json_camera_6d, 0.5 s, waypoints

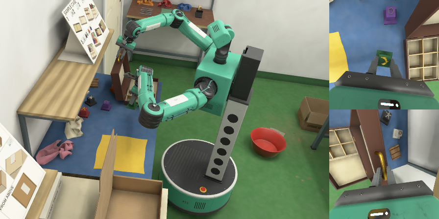R -280 -334 1982, -46 69 56, -88 -40 -24, 16. L -186 -52 1860, -38 71 59, 33 -49 81, 33. Base. Camera 2007, 13 -78 -61
{"right": {"position": [-0.280, -0.334, 1.982], "rotation": [-0.056, 0.606, -0.794, -0.884, -0.399, -0.242], "gripper": 0.016}, "left": {"position": [-0.186, -0.052, 1.860], "rotation": [-0.865, -0.500, 0.050, 0.330, -0.490, 0.807], "gripper": 0.033}, "base": [0.000, 0.000, 0.000]}

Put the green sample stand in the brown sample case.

{"right": {"position": [-0.280, -0.334, 1.982], "rotation": [-0.056, 0.606, -0.793, -0.883, -0.401, -0.244], "gripper": 0.016}, "left": {"position": [-0.159, -0.109, 1.958], "rotation": [-0.893, -0.401, -0.202, 0.094, -0.607, 0.789], "gripper": 0.023}, "base": [0.000, 0.000, 0.000]}
